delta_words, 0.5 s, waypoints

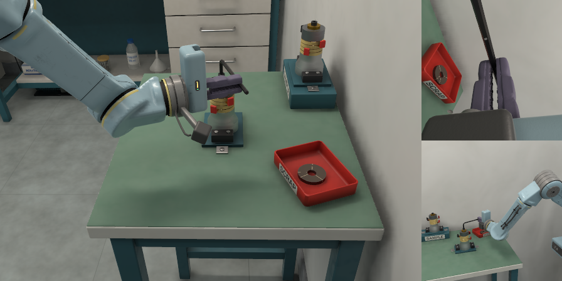R 26 341 615, 96 1 29, 0 -100 1, 5. Camera 504, -2 60 80, 100 4 0

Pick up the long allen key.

R down 1 tipaway 0 open 14
